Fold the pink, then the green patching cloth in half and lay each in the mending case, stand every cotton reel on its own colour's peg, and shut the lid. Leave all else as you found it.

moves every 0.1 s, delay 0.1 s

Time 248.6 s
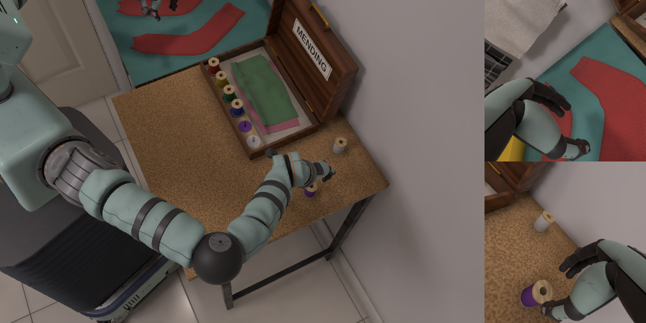C564 R547779366500600500591500542044t512511605i518567605m504568605e489706298 L445769500500600500429501430045t513489604i517432605m503432605e354734496

hold
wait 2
R497497501
hold
hold
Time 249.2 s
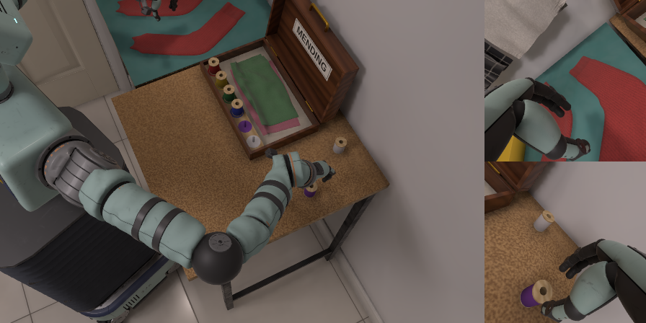C564 R546779367500600500591500542044t512511605i518567605m504568605e489706298 L445769500500600500429501430045t513489604i517432605m503432605e354734496

hold
R500507500
R500515500e504511505
R500520500
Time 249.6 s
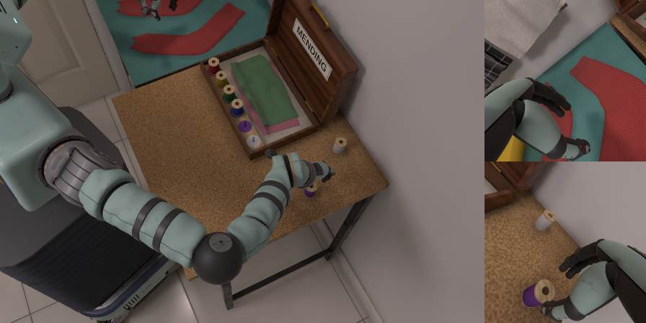C564 R546781367500600500591500542044t512511605i518567605m504568605e489707298 L445769500501600500429501430045t513489604i517432605m503432605e354734496

R500520500t501503500i500497500m500497500
R499518500t501509500i500491500m500492500
R498513500t500510500i500490500m500491500
R498507500t500505499i500497499m500499499
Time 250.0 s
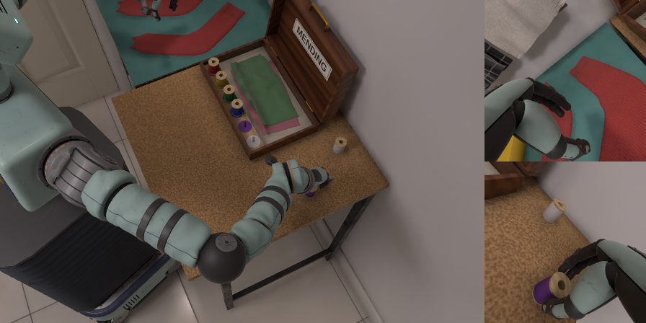C564 R547791367500600500591500542031t513517605i518561605m504561605e490714300 L445769500500600500429501430045t513489604i517432605m503432605e354734497

Rt500501500i500498500m500499500
Rt500499500m500495500
Rt501505499i500495499m500497500
Rt501512497i499492498m500496499
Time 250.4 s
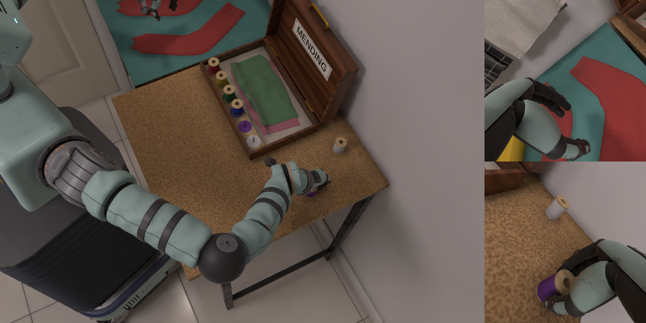C564 R547792367500600500591500542029t513518605i518559605m504559605e490714300 L445769500500600500429501430045t513489604i517432605m503432605e354734497

Rt501517496i499489497m500497498
hold
R499496500i500489498m500496499
R499487500
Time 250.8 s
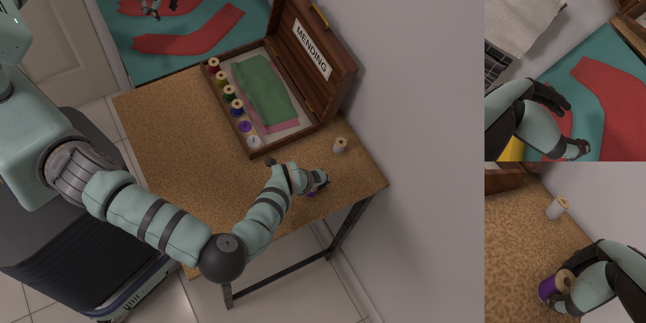C564 R547791367500600500591500542025t512521604i518558605m503558604e490714300 L445769500500600500429501430045t513489604i517432605m503432605e354734497

R498476500
R496463502i499489497
R492457508500499500500
R480469521500498500500
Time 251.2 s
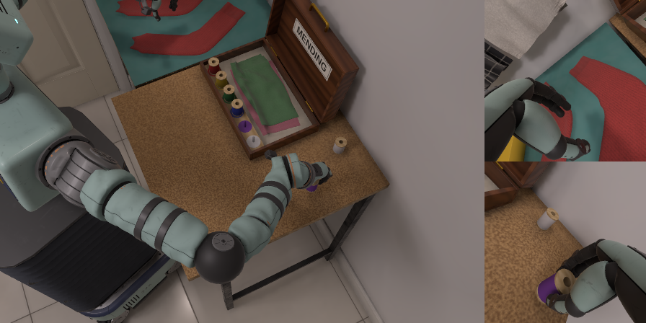C564 R545778368500600500590500543025t512521604i518558605m503557605e489705298 L445769500500600500429501430045t513489604i517432605m503432605e354734497

R469485533500496500500
R464495539500495500500
R463499541500495500500
R462499541500495500500
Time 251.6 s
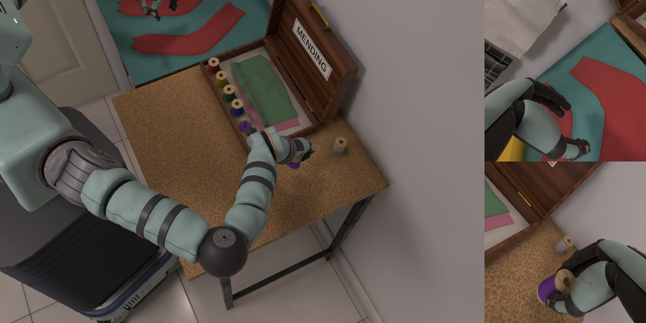C564 R533775382500600500588500548025t512521604i518558605m503557605e491708301 L445770500500600500429501429045t513489604i517432605m503432605e355734497

R462499540500495500500
R462499540500495500500
R463499540500495500500e511522533
R464499538501496500500
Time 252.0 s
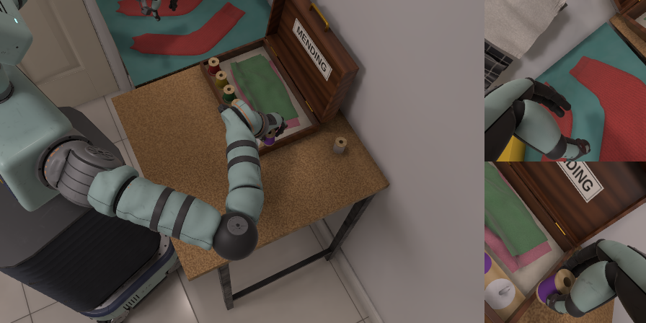C564 R517775400500600500584500554025t512521604i518558605m503557605e496719311 L445769500500600500429501430045t513489604i517432605m503432605e355734497

R467499535501496500500
R474499527500496501500
R482498517
R491498508
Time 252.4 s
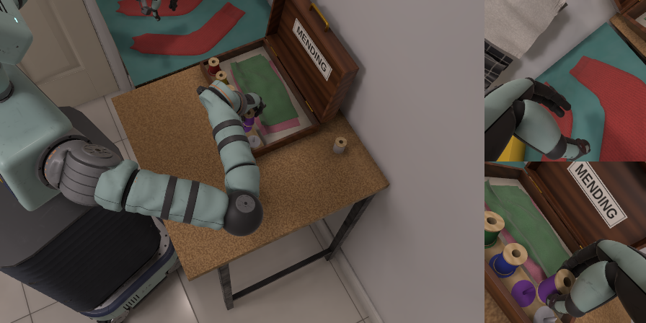C564 R505775414500600500581500559025t512521604i518558605m503557605e499726325 L445770501500600500429501430045t513489604i517432605m503432605e354734497

hold
hold
Rt503515496
hold
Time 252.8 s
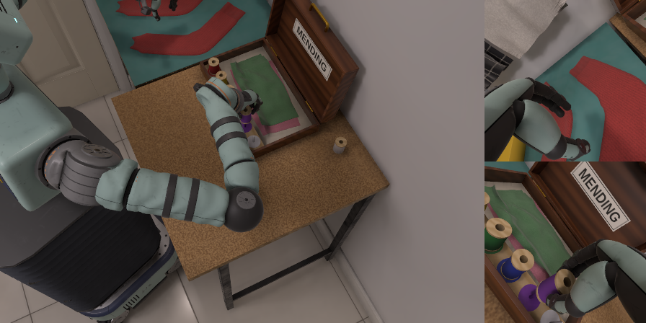C564 R504775416500600500581500559025t512521604i518558605m503557605e499727328 L445769500501600500429501430045t513489604i517432605m503432605e354734497

hold
R499498499500500499500
R500499499
hold
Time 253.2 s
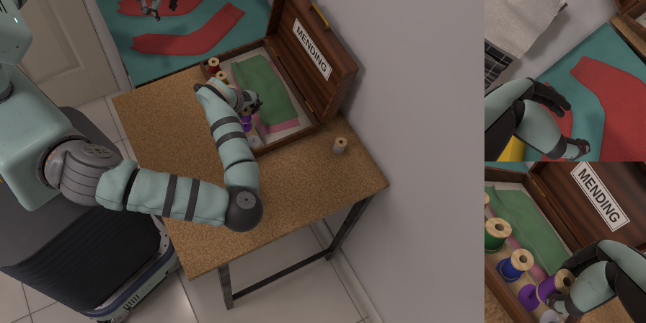C564 R504775416500600500581500559025t513520604i518558605m503557605e499727328 L445770501501600500429501430045t513489604i517432605m503432605e354734497

hold
hold
R498504500
R498511500
R498514499
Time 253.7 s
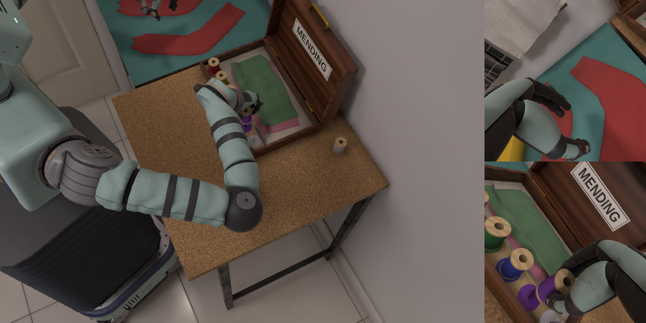C564 R504776416501600500581500559025t513520604i518558605m503557605e499728328 L445769500501600500429501430045t513489604i517432605m503432605e354734497

R498514499t501511498i500491498m500498500
R499514499t500504500i500497500m500499500
R499513499t500499500i500501500m500501500
R499507500t500499500i500501500m500501500
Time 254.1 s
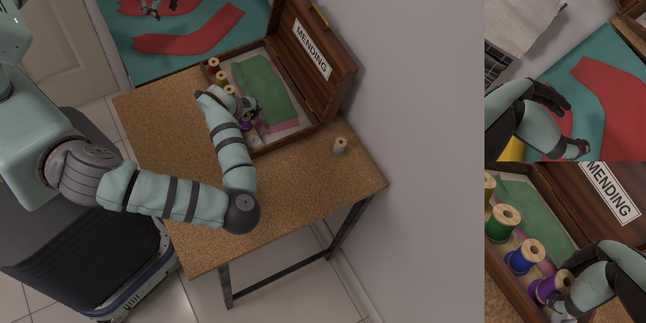C564 R504783415500600500581500559025t513520604i518558606m503557605e498732328 L445769500501600500429501430045t513489604i517432605m503432605e354734497

Rt500498500i500502500m500502500
R499499499t500498500i500502500m500503500
R499497499t500494500i500506500m500506500
R499488499t500493500i500507500m500508500
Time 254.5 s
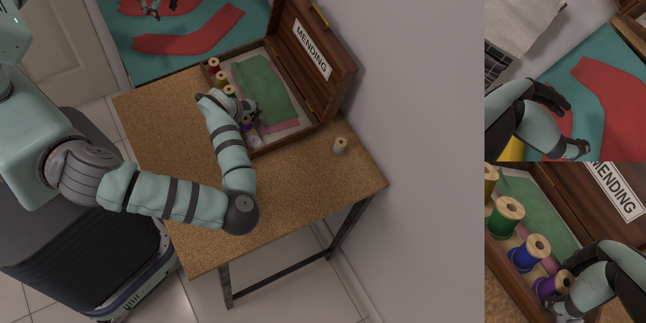C564 R504786415501600500581500559030t512518605i518560606m503559605e498733328 L445769501501600500429501430045t513489604i517432605m503432605e354734497

R501478499
R512474495
R525476490500502500500
R538485485500503500500
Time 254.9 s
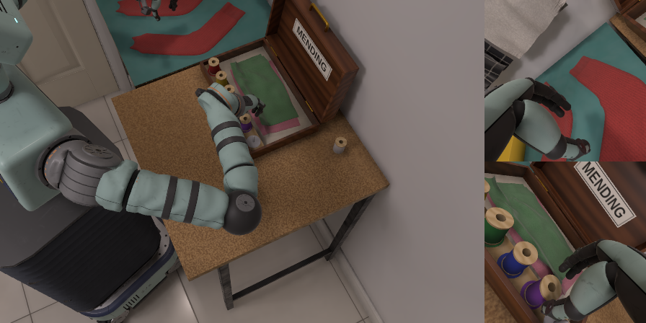C564 R506778415501600500581500559043t512511605i518567606m503567605e499729326 L445770501501600500429501430045t513489604i517432605m503432605e354734497

R546493481500503500500
R550498480500503500500
R550499480500503500500
R549498480500504500500
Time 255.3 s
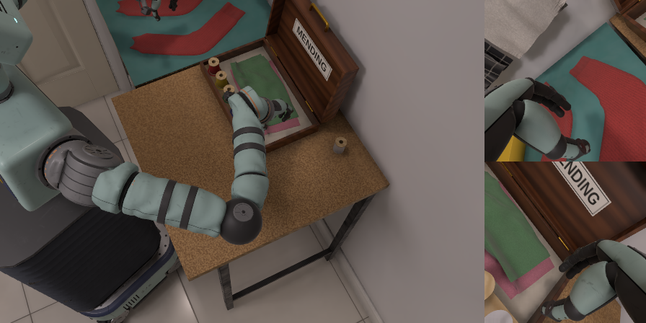C564 R528775406499600500584501555044t512511605i518567606m503567605e498722319 L445769500501600500429501430045t513489604i517432605m503432605e354734497

R549498480500504499500
R550499482500504499500
R550501485500504499500
R548504494
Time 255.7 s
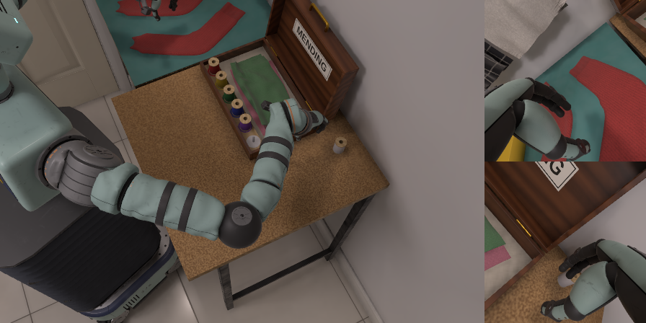C564 R548775398499600500586501550044t512511605i518567606m503567605e498721318 L445769500501600500429501430045t513489604i517432605m503432605e354734497

R543506503
R531507507
R519505508
R508502506
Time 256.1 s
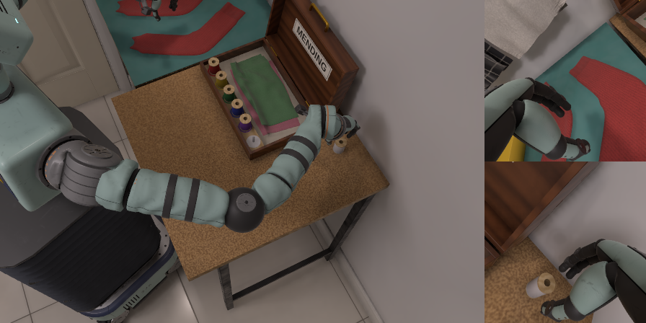C564 R568778398499600500587501549044t512511605i518567606m503567605e500726331 L445770500500600500429501430045t513489604i517432605m503432605e354734497

hold
R498498500
hold
hold
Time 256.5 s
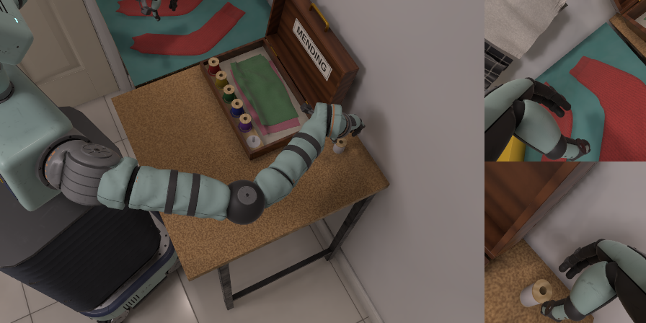C564 R569779399500600500587500549044t512511605i518567606m503567605e500727332 L445769500501600500429501430045t513489604i517432605m503432605e354734497

hold
hold
R498497501
hold
hold
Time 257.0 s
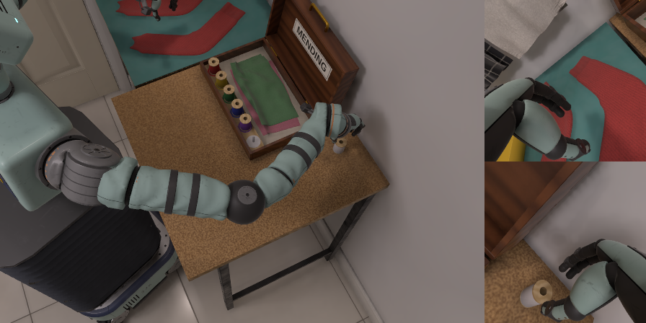C564 R569779399500600500587500549044t512511605i518567606m503567605e500727332 L445769500500600500429501430045t513489604i517432605m503432605e354734497

hold
R499507500
R499515500
R499519500
R499520500t500504500i500497500m500497500e499508509
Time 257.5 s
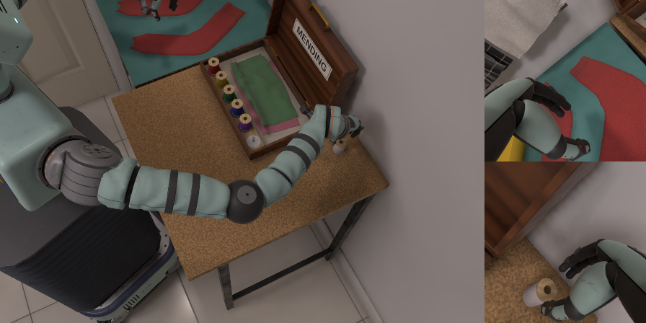C564 R569782399500600500587500549044t512511605i518567606m503567605e500729333 L445769500500600500429501430045t513489604i517432605m503432605e354734497

R499518500t500510500i500491500m500492500
R499514500t500512500i500488500m500488500
R499507499t501505499i500497499m500499500
Rt500501500i500497500m500499500
